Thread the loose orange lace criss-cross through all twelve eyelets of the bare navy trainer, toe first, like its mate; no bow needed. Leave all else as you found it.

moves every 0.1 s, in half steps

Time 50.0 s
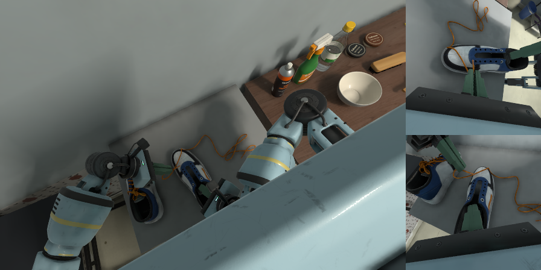C570 R480661261443572540557500582000e553622304 L452663276558582504541476412003e406612198

R504514497 L501500503503514499500
R505528496 L502502505505530498500
R505532494 L501504507505536498500
R505528494 L501504507506536496500
R504522493 L502504505506536496500
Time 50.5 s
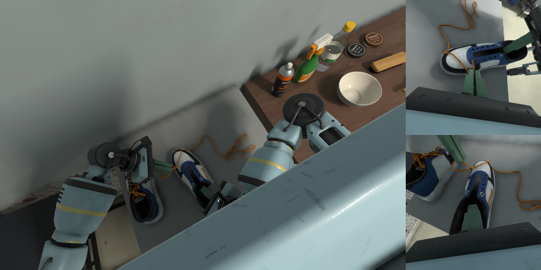C570 R481666260443572540557500582000e554626303 L452664277558581495521478405003e411613205

R504518493 L500504504507536499500
R502510496 L499504506507534499500
L499504506507534499500
L501504507508536497500
L499504506508536497500
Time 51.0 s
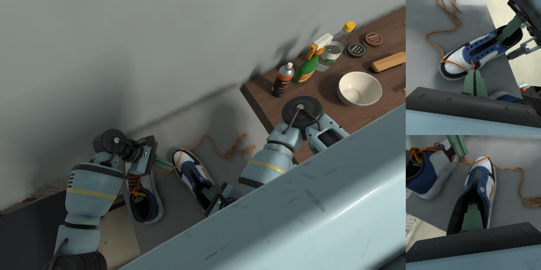C570 R482670259443572540557500582000e554628302 L452665279556580479485485402003e419613213

L499504506505534498500
L498504508505534498500
L498506508507536499500
L499506506507534499500
L499504502504520500500
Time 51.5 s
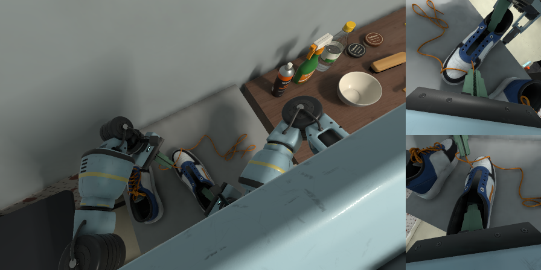C570 R482669259443572540557500582000e554628302 L452666281548581467454491412003e429612222

L500500500
hold
L500500500500500500500
hold
hold
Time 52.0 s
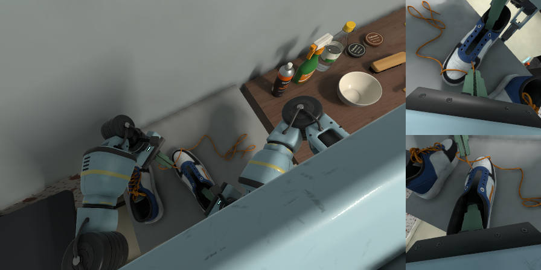C570 R482669259443572540557500582000e554628302 L451666281547581466452491413003e430612223

hold
L505496498
L509494496
hold
L501498498
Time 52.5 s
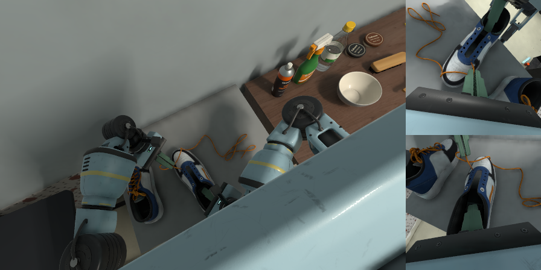C570 R482669259443572540557500582000e554628302 L453665280547581466452491413003e429612222

hold
hold
hold
L503496499
L504494497
